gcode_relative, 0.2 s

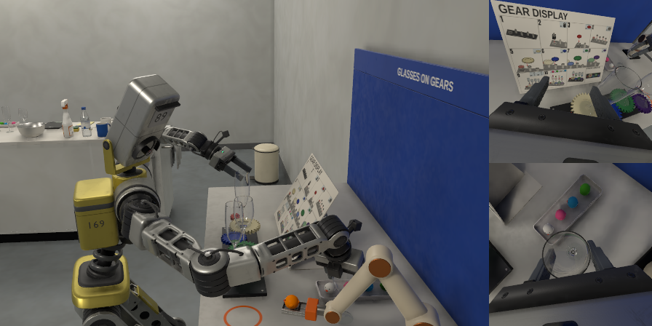R 542 -431 123, 38 33 -86, 66 -75 0, 62. L 444 128 241, 69 -53 -50, -61 -79 0, 79. Base. Camera 5 -1307 769, 28 91 -31, 95 -30 -2

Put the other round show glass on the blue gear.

T1 G91 G1 X-2.1 Y3.6 Z15.6 A0.0 B0.0 C0.0 S59.5
T2 G91 G1 X0.3 Y0.5 Z0.0
